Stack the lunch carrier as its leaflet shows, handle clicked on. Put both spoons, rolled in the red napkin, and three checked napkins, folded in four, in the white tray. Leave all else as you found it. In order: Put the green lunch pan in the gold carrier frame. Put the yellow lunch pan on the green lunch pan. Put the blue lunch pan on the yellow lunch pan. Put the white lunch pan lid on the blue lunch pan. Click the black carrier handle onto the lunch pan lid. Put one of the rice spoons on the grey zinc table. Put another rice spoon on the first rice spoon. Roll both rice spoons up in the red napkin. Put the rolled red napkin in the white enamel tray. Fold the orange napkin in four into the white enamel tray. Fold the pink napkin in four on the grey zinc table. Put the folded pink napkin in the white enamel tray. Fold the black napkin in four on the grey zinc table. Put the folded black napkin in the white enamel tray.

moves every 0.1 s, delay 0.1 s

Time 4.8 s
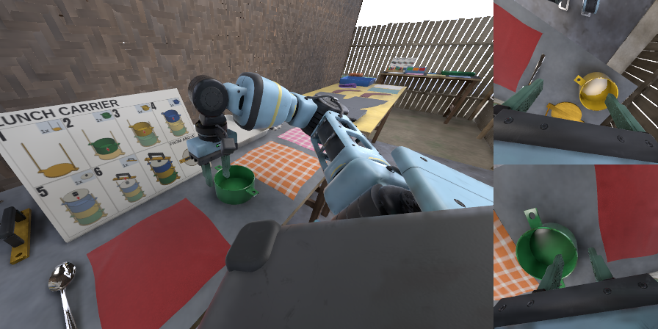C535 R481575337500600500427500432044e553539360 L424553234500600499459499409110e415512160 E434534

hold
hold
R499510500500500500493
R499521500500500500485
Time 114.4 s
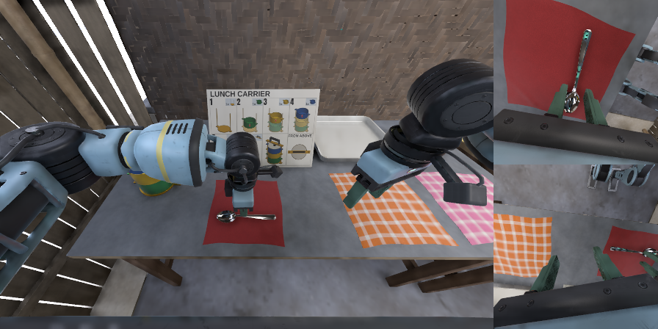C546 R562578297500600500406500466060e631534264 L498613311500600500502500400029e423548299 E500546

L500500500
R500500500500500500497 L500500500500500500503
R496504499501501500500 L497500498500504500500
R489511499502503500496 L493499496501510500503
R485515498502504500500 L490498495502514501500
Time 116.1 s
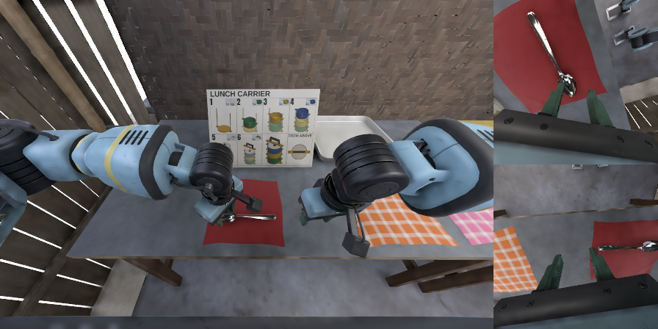C546 R540599295500599514401502487041e616543280 L485611303500600508434506425040e408544295 E500546

R486514498503504501500 L493504494503515502500
R487514498502504500500 L494506494503515503500
R488515498502503500500 L495507494503514503500
R489514498502502501500 L496508494503514503500
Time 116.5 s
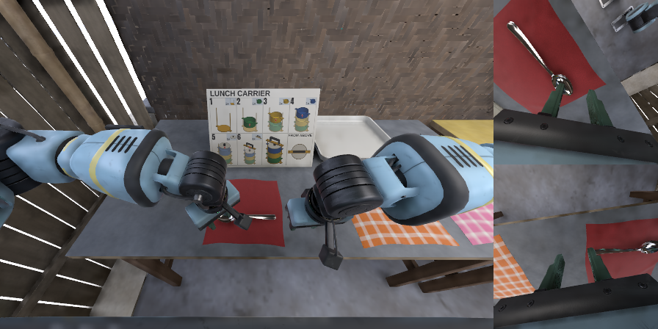C546 R534605294501598517400502493041e611546285 L482612300499599512419506442040e407543294 E500546

R489514498502501501500 L496508494503515502500
R490514498502502501500 L495508494503515503500
R490513498502502500500 L495509494503515503500
R490513498502502500500 L495508494503515503500
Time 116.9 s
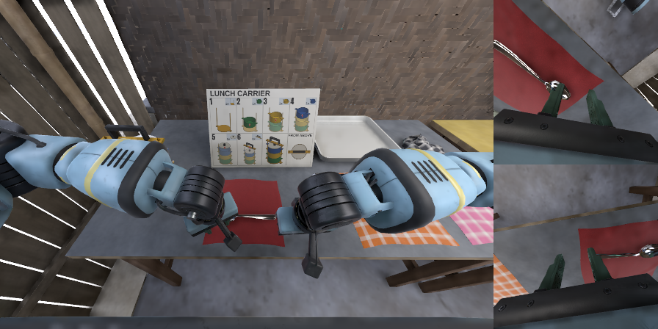C546 R530611293500598520400501496041e606550287 L480615297498598517408505461040e406544294 E500546

R490513498502502501500 L495508494503514503500
R491513498502502501500 L496508494503514502500e499498499
R491513498502502500500 L496508494503515502500
R491513498502502500500 L496508494503515503500
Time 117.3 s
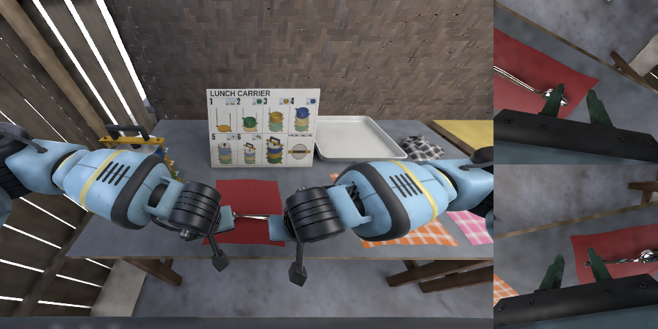C546 R525617293500597523400500499041e601555290 L478619295499598522402503482040e405544293 E500546

R491513498502502501500 L495508494503514503500
R493510498 L497506495503511502500
hold
hold
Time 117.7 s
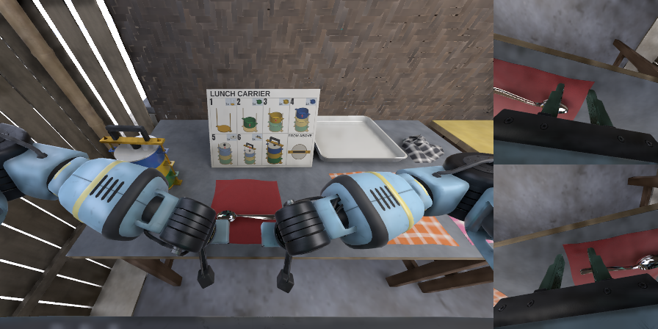C546 R522622292500597525400500501041e598558291 L476622293500596526400500501040e404545293 E500546

hold
hold
R499501501 L499501501
R496506503 L498506502
R494511504 L497511503
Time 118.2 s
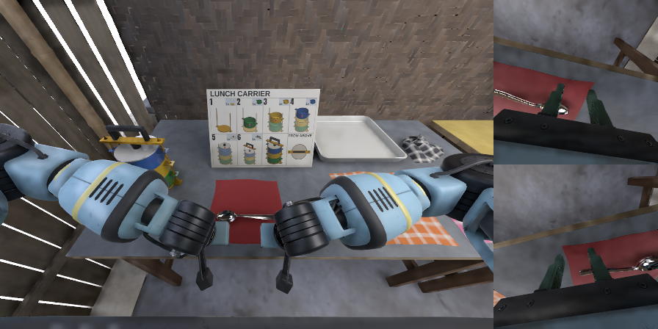C546 R522622292500597526400500501041e597559291 L476622293500596526400500501040e404546293 E500546

R495510503e494503502 L498510502
R498506502 L499507501
R500504501 L500505500
R501504500 L500504500
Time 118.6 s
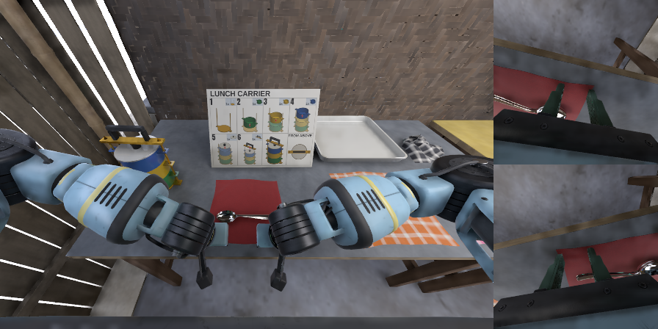C546 R520626293500597526400500501041e596560291 L476626294500596526400500501040e404548293 E500546

hold
R500501500
hold
hold
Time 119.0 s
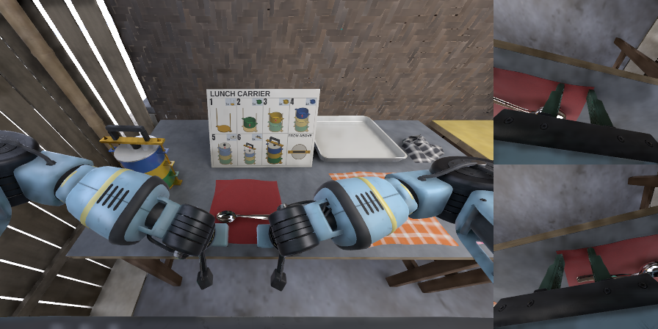C546 R520627293500597526400500501041e596561291 L475627294500596526400500501040e404548293 E500546

hold
hold
R500501500 L500502500
R500502500500500500495 L500503500500500500496
R499502500
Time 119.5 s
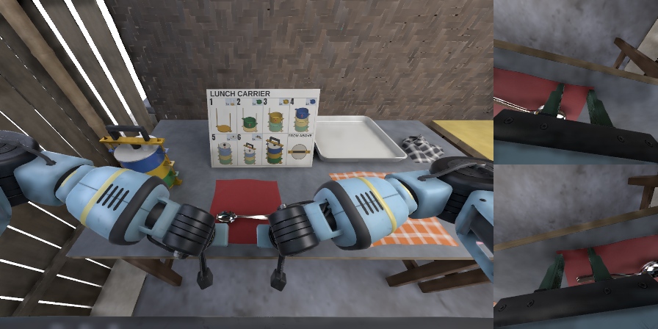C546 R520627293500597526400500501041e596561291 L476627294500596527400500501039e404548293 E500546

R498502500500500500493 L501503500500500500496
R497502500 L502503500
R497502500500500500497 L503503500499500500496
R497502500 L503503500
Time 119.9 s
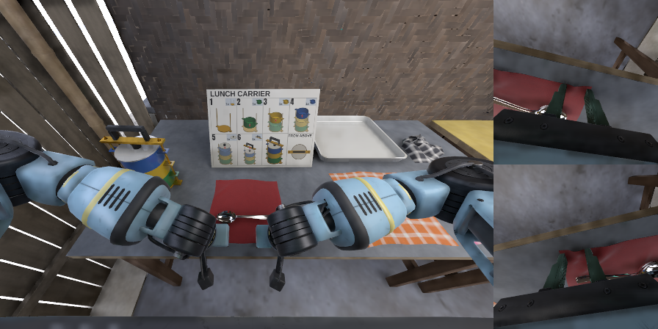C546 R520627293500597526400500501029e595561292 L476627294500596527400500501029e405548293 E500546

R498502500500500500495 L503503500500500500496
R498502500
R497502500500500500497 L502503500500500500496
R497502500 L503503500
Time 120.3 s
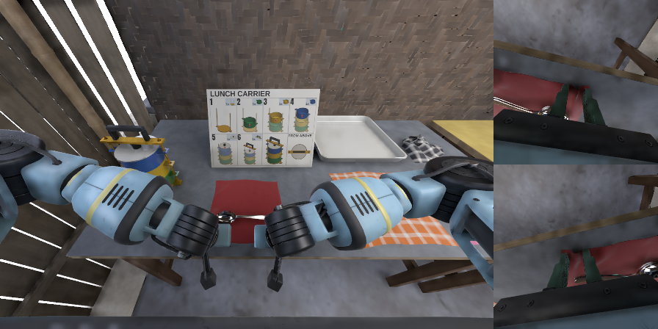C546 R519627293501596526400500501021e593561292 L477627294500596527400500501021e406549294 E500546

R498502500
hold
hold
R498502500499500502494 L502503500500500499494
